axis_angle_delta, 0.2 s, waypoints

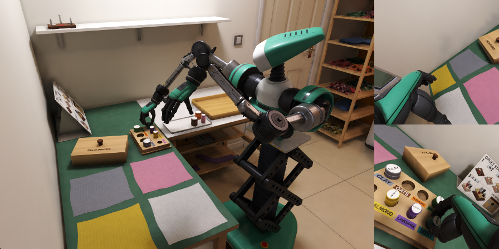R 479 -555 68, 1 1 -100, 99 -10 0, 19, tips 16 29 124, 24 62 125, 5 64 126, -10 43 56, -22 42 51. L 565 -4 375, 0 1 -100, -100 0 0, 96, tips 15 12 123, 21 -106 124, 4 -106 125, -13 -107 122, -28 -104 102. Base. Camera 992 795 815, -45 -76 -47, -86 50 0

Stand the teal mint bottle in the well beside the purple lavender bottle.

right position: 0.0 0.0 0.0; rotation: -0.34 -0.90 -0.26 0.1; gripper: 0.4; thumb: 0.0 0.7 -0.1; index: -0.1 -0.4 -0.1; middle: 0.0 -0.4 -0.1; ring: 0.0 0.0 0.0; little: 0.0 0.0 0.0
left position: 0.0 0.0 0.0
base: 0.0 0.0 0.0
